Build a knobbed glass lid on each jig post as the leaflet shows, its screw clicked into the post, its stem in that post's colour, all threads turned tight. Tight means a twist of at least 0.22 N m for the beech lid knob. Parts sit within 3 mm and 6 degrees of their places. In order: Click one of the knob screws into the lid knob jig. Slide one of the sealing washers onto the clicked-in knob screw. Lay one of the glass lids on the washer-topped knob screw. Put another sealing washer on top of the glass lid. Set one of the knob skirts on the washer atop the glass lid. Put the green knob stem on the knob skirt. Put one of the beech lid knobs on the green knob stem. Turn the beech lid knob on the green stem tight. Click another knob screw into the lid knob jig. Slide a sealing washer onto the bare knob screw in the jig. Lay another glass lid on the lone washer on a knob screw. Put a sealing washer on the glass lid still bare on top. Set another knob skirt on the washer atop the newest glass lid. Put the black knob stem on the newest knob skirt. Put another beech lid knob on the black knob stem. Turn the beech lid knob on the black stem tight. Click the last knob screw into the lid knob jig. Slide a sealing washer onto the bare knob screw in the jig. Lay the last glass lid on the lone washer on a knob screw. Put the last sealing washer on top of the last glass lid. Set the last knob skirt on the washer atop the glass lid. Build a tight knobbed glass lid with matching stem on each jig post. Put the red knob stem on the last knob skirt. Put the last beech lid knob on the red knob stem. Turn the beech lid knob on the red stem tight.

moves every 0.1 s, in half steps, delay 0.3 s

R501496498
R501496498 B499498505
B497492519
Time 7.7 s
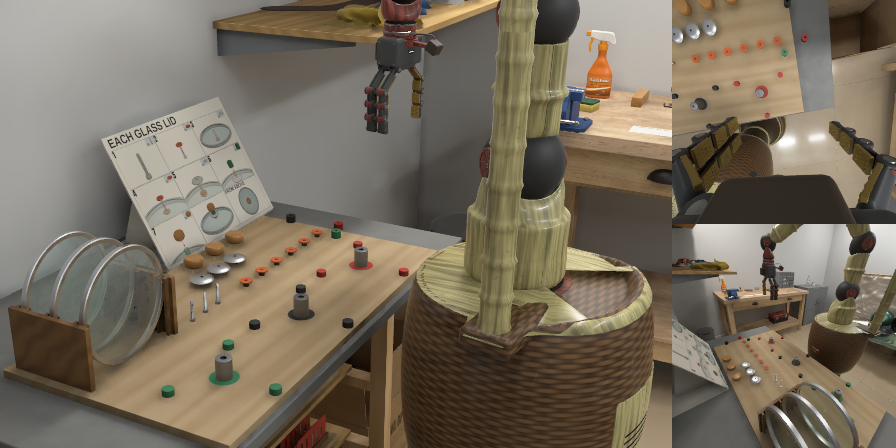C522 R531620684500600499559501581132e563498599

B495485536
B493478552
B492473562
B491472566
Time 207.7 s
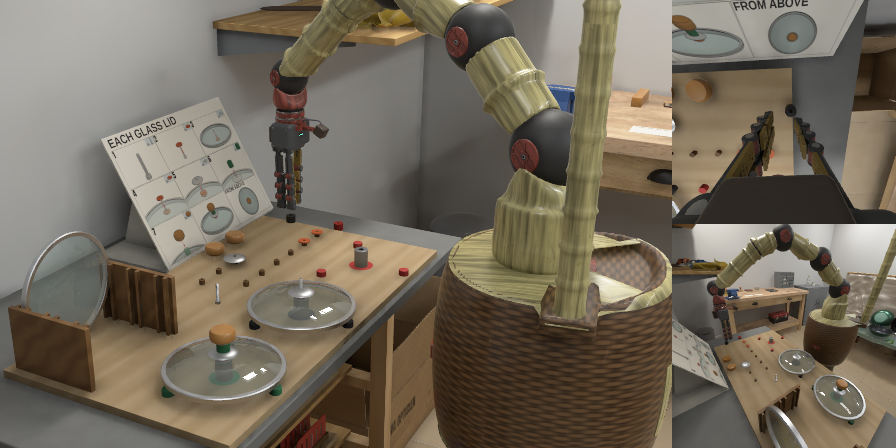C522 R475676730501600498546502589033e528547662

hold
hold
hold
hold
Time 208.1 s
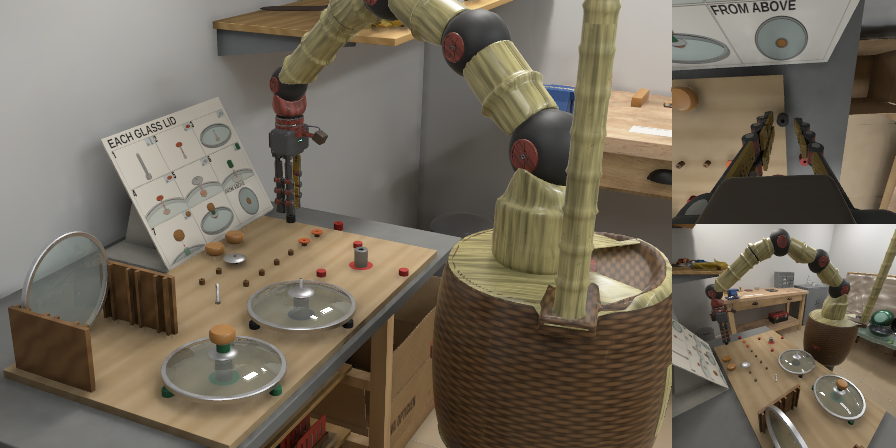C522 R475679732500600498546501589033e528550663

hold
R500496496
hold
R500494494
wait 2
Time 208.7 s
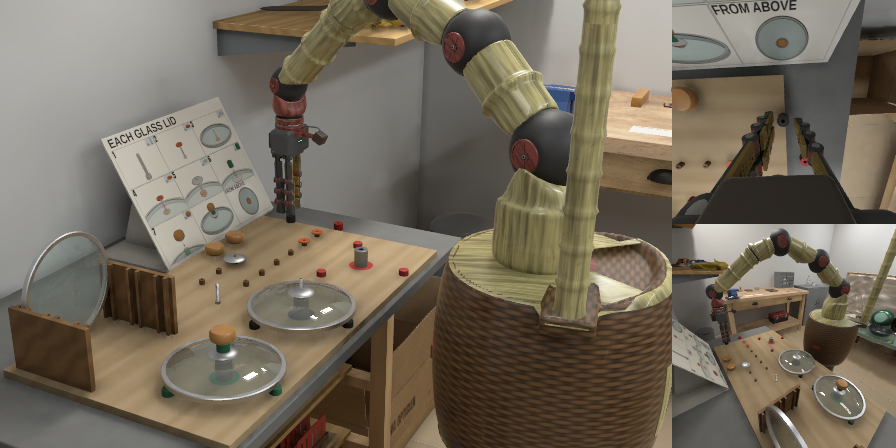C522 R475679732500600499546501589033e528550663

R501496498
R501504498
R501516498
R501524496
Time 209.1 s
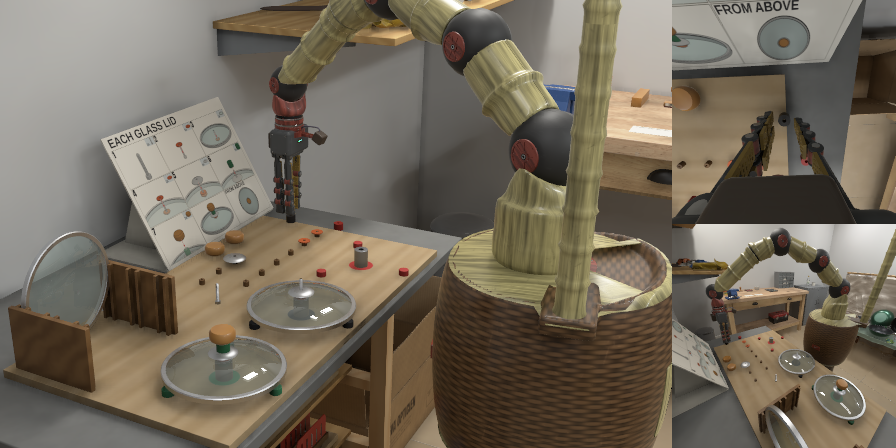C522 R475679731500600499546501589033e528549663

R501522498
R503512499
R503502497
hold
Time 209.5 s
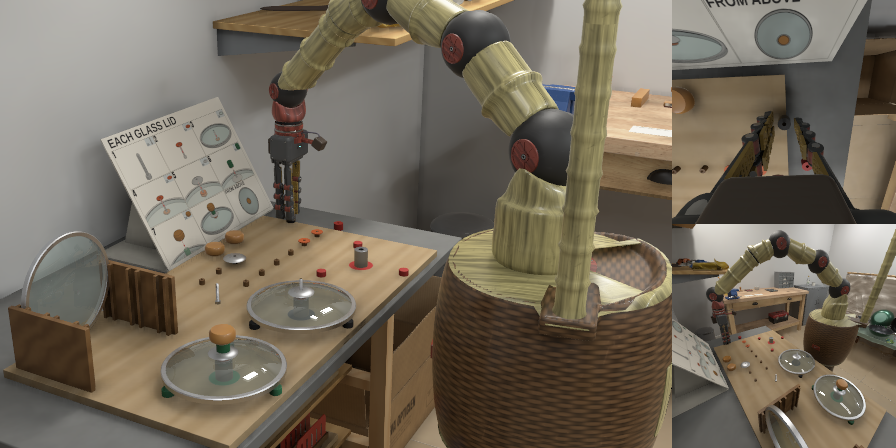C522 R475683731501600498546501589033e527552664

hold
R501496498502500501480
Re492508510
R501496498500500500500
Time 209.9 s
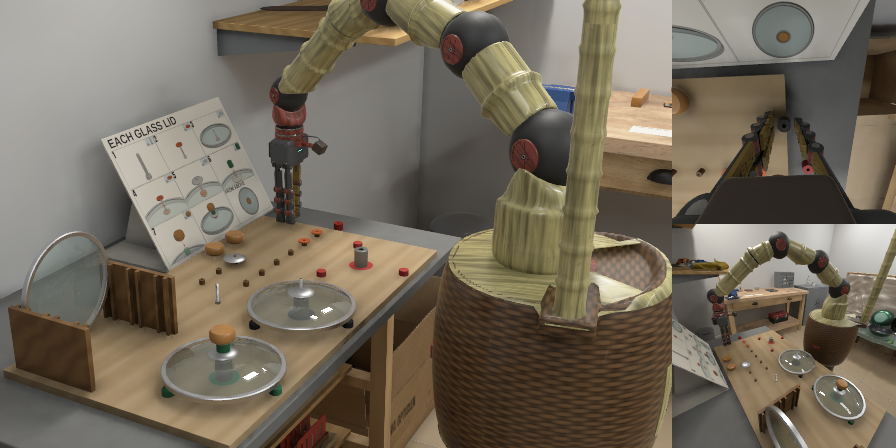C522 R475685731500600499546501589033e527553664

hold
hold
hold
hold
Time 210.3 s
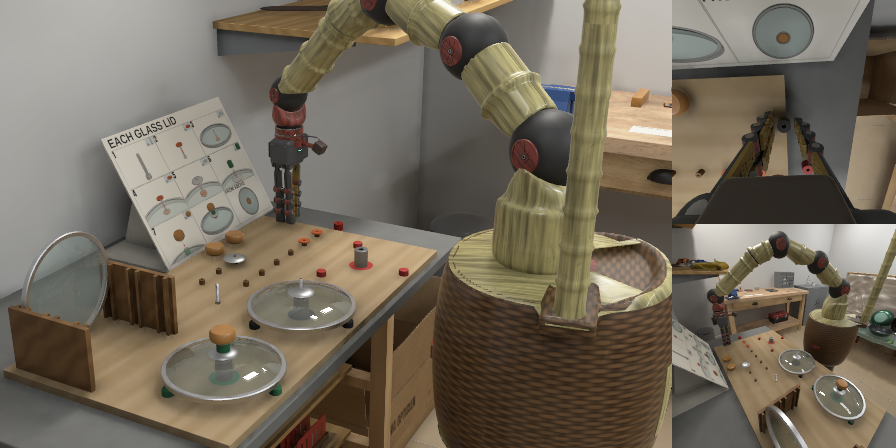C522 R475685731500600499546501589032e527552664

hold
hold
R501496496500500500492
hold
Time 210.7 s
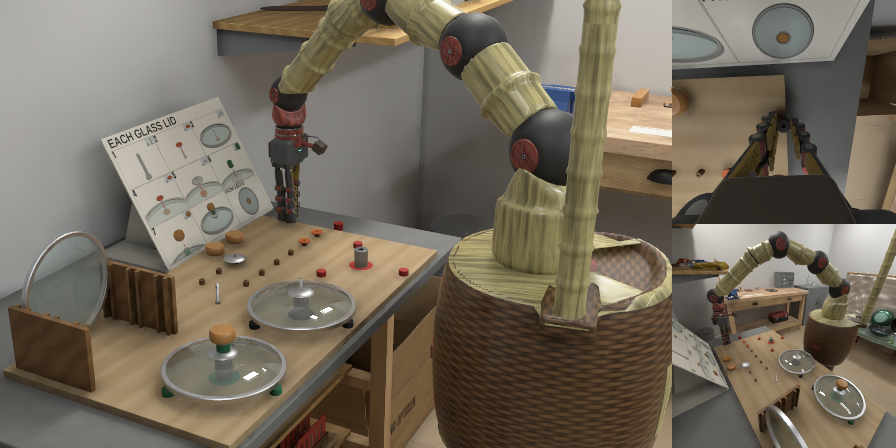C522 R475685731500600499546501589020e527552664

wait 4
R502478494
R503460486
R504444461
R508444433
R510446410
R510452397
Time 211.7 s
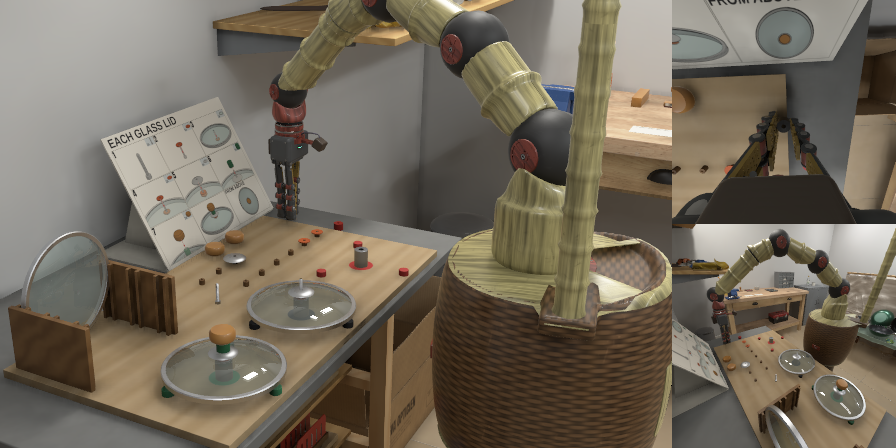C522 R475681730500600499546501589020e527549663

R510458393
R511464391
R511468391
R511470389
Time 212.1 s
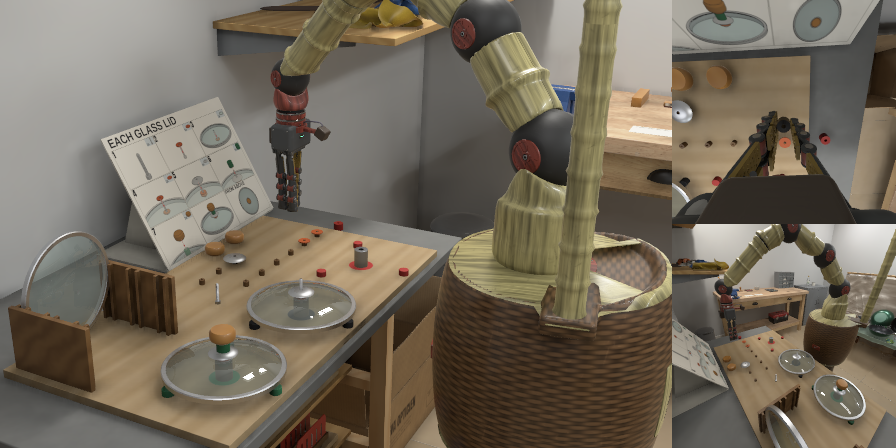C522 R477671714500600500546500589020e530534651

R509472388
R510476386
R510478386
R510478386
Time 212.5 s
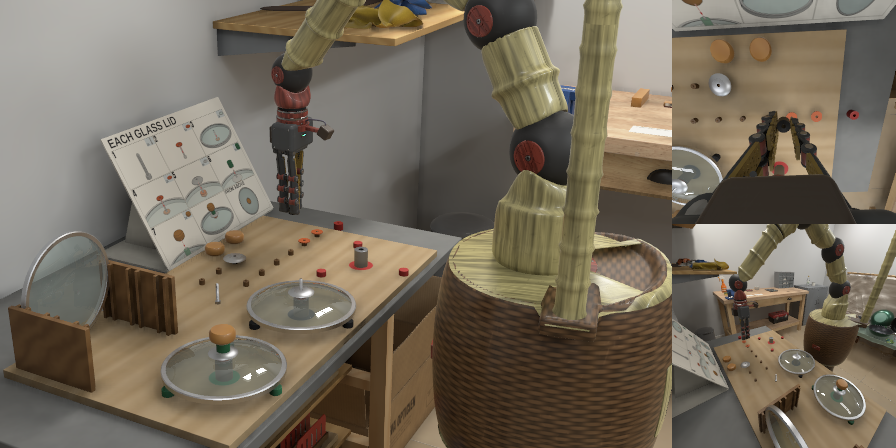C522 R479664691500600500546500589020e533522638

R512480387
R510484386
R510486386
R510488386
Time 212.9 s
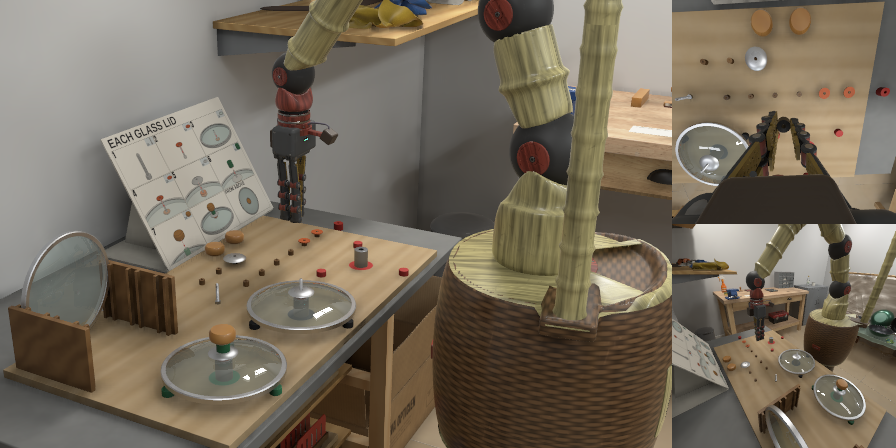C522 R481659665500600500546500589020e538511620

R512492387
R512498387
R510504393
R508510403
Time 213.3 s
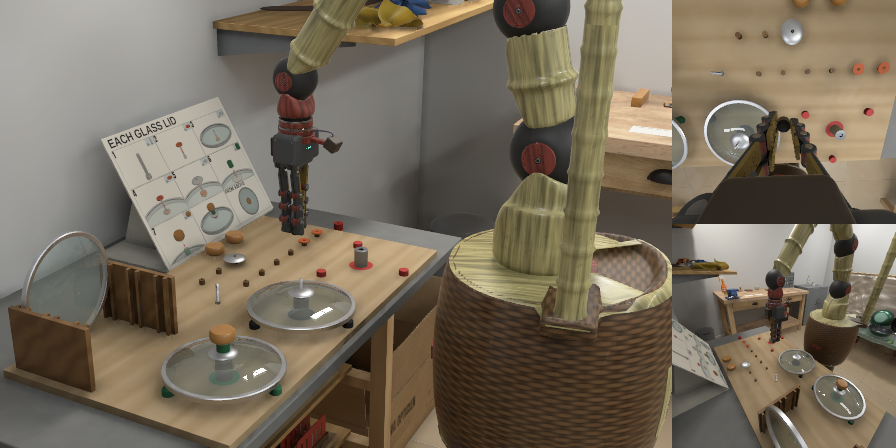C522 R483657644500600500546500589019e541507611

R507520424
R508528445
R503530474
R503524493
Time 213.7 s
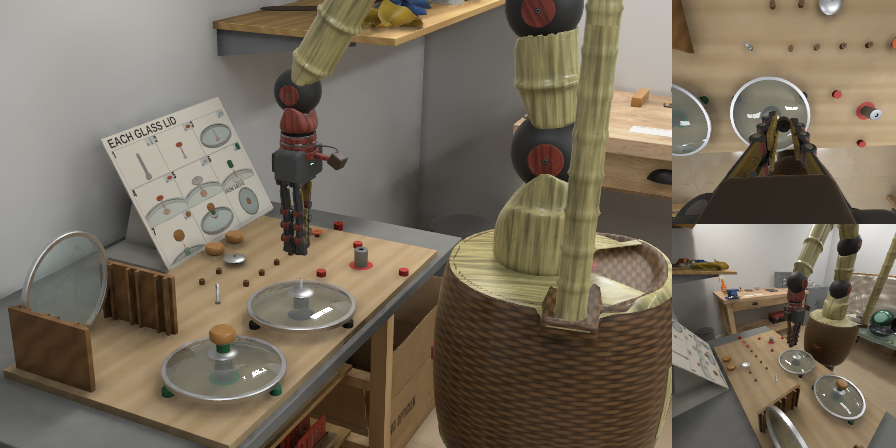C522 R485658622501600500546499589019e544504601

R502514501
hold
hold
hold
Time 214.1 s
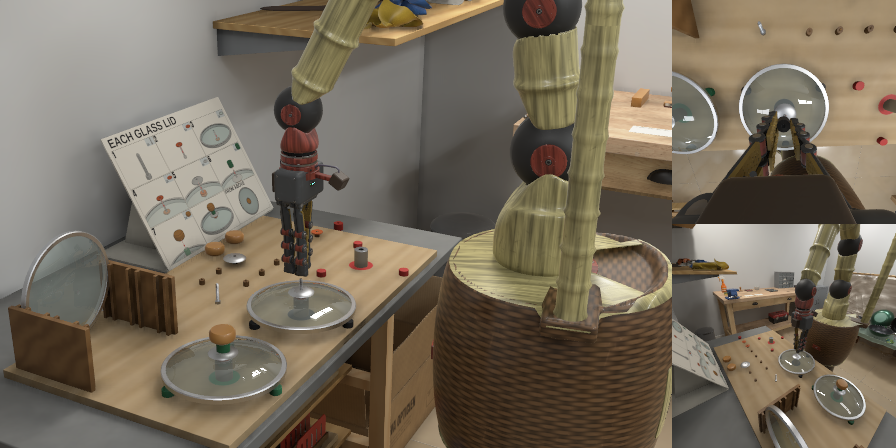C522 R486665615501600499546500589019e539507599

hold
hold
R502498505
hold
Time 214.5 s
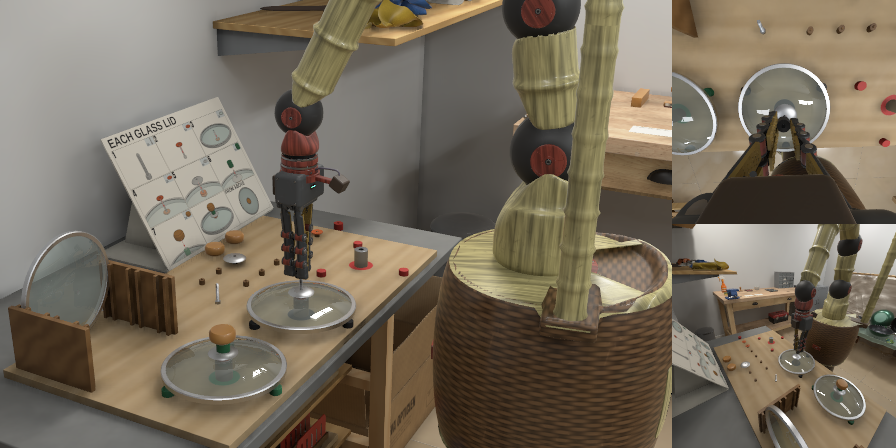C522 R486665614501600499546500589019e539507599

hold
hold
R502502501
R502506501
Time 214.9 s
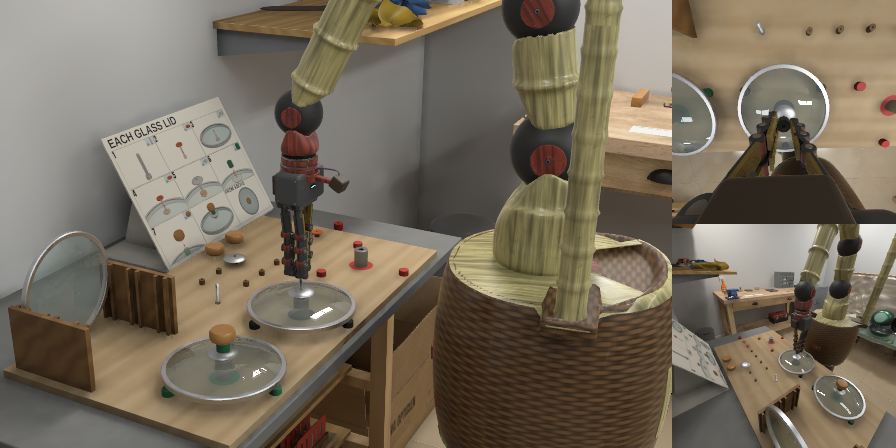C522 R486665615501600499546500589019e539507599

R504508501
R504506501
R502504501
R502500501
hold
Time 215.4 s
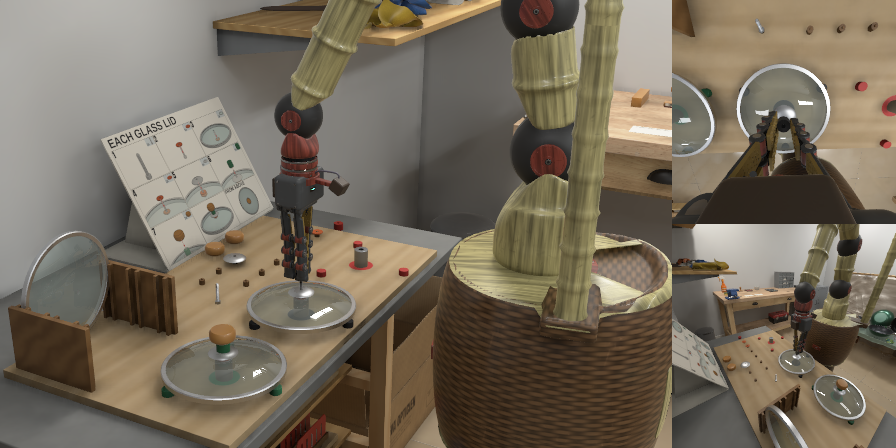C522 R486667615501600499546500589019e538508600

hold
R504508501
R502518501
R502520501
R501512503500500500512
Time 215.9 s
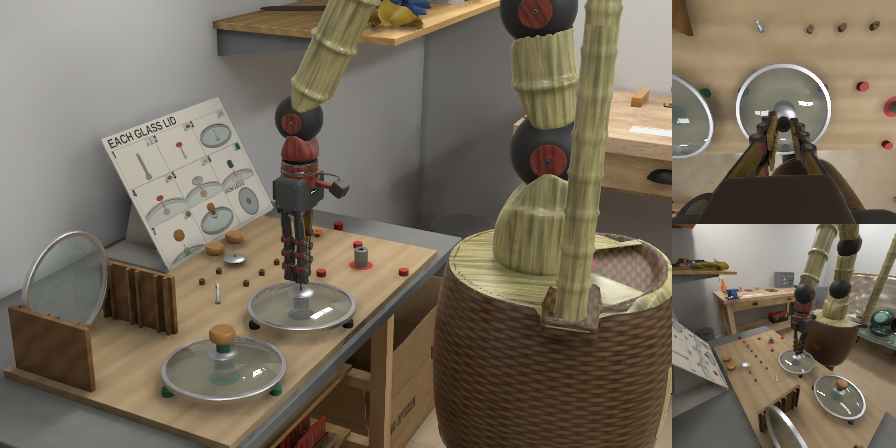C522 R486668615501600499546500589019e538508600

R504506501
R504500501
hold
hold
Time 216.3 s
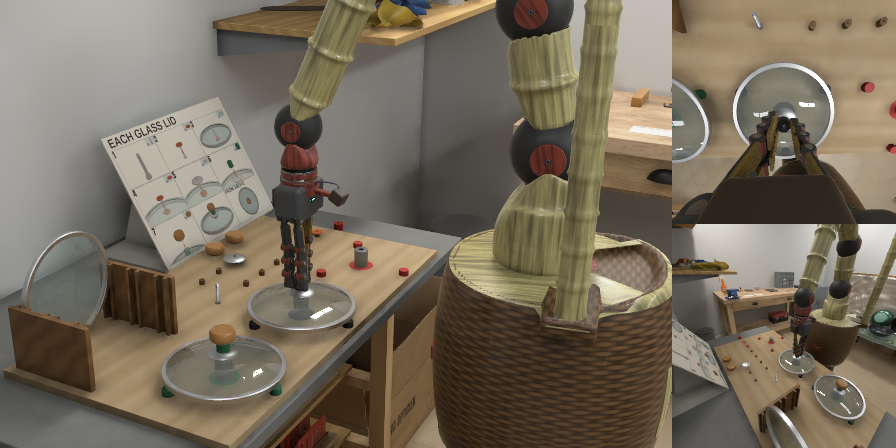C522 R486672615501600499546500589019e534510601

hold
hold
hold
hold
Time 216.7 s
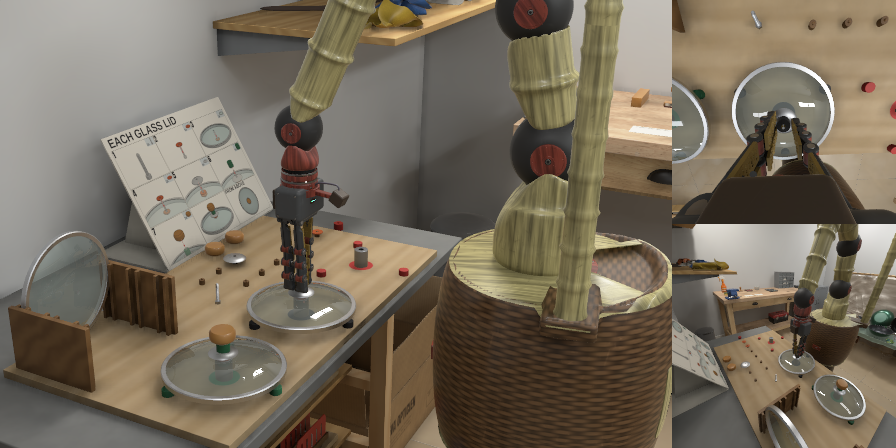C522 R486672615501600499546500589027e534511601

hold
R501480503
R497462509500500500523
R482454532
R465460553
R449472575500500500500
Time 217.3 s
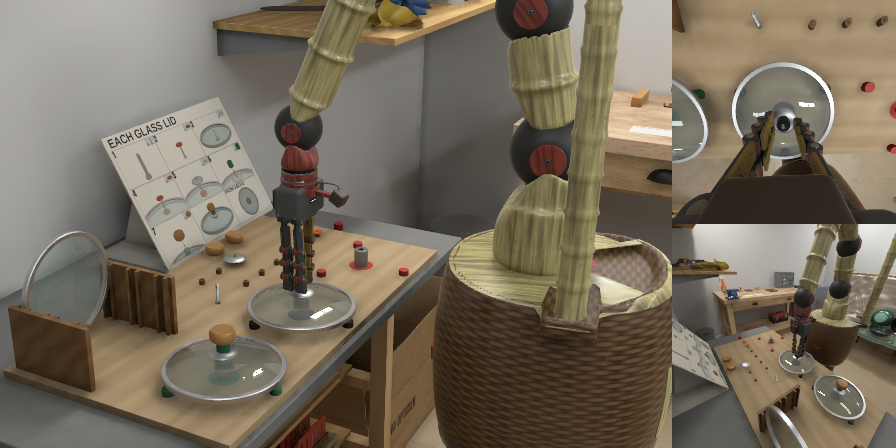C522 R486670615501600499546500589032e537509600

R439484588
R437494594
R438500592
R439504590
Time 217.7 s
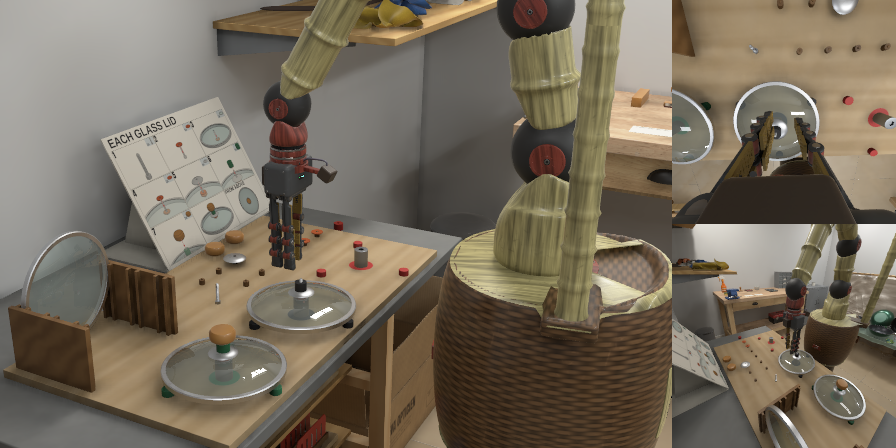C522 R479663625501600499546500589037e536509604

R439506590
R438510592
R438514592
R439520590
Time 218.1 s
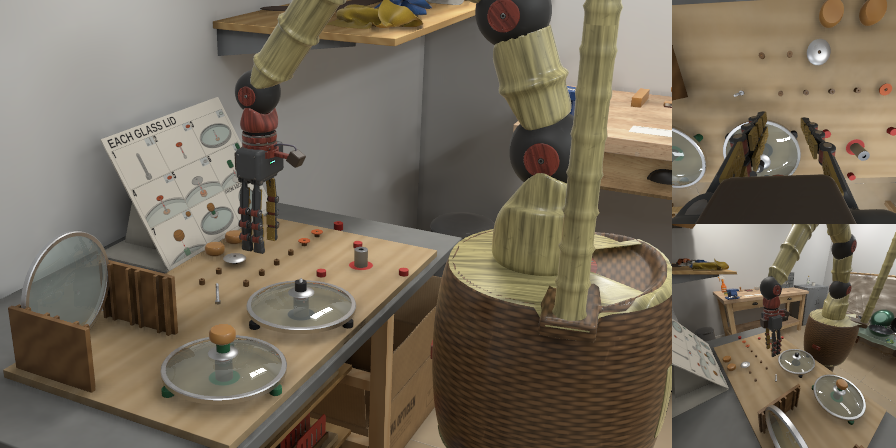C522 R465663644501600498546501589055e528516614

R439520588
R443524584
R448526577
R458528561
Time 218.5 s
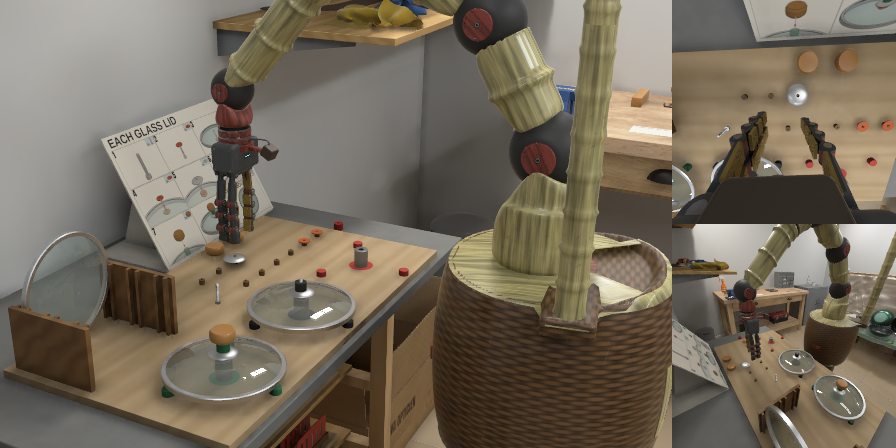C522 R450668666502600498546501589055e516530628

R468526546
R482524525
R492520510
R498510499
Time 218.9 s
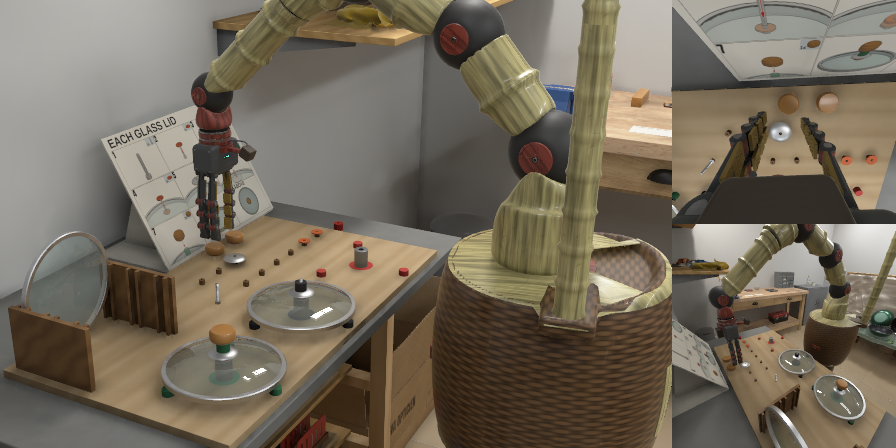C522 R439674681502600498546501589055e509542636

hold
hold
hold
hold
